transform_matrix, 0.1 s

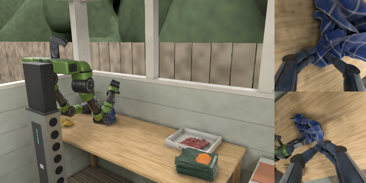R 558 -11 1011, 2 11 -99, -37 -92 -11, 0, tips 0 -5 146, 12 1 147, -12 3 148. L 561 146 824, -9 -41 -91, -19 -89 42, 25, tips 0 22 145, 12 -20 146, -12 -20 146. Base. Camera -909 -1473 1659, 76 60 -25, 61 -79 -2
right matrix: 0.929 -0.370 0.022 0.558 -0.370 -0.923 0.105 -0.011 -0.018 -0.106 -0.994 1.011; gripper: 0.000; thumb: 0.000 -0.005 0.146; index: 0.012 0.001 0.147; middle: -0.012 0.003 0.148
left matrix: 0.977 -0.192 -0.093 0.561 -0.213 -0.886 -0.411 0.146 -0.003 0.421 -0.907 0.824; gripper: 0.025; thumb: 0.000 0.022 0.145; index: 0.012 -0.020 0.146; middle: -0.012 -0.020 0.146
base: 0.000 0.000 0.000

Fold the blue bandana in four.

right matrix: 0.929 -0.370 0.024 0.559 -0.371 -0.923 0.106 -0.010 -0.017 -0.108 -0.994 1.010; thumb: 0.000 0.005 0.141; index: 0.012 -0.007 0.143; middle: -0.012 -0.007 0.143
left matrix: 0.977 -0.191 -0.094 0.561 -0.213 -0.886 -0.412 0.146 -0.005 0.422 -0.906 0.821; gripper: 0.028; thumb: 0.000 0.022 0.146; index: 0.012 -0.023 0.147; middle: -0.012 -0.023 0.147
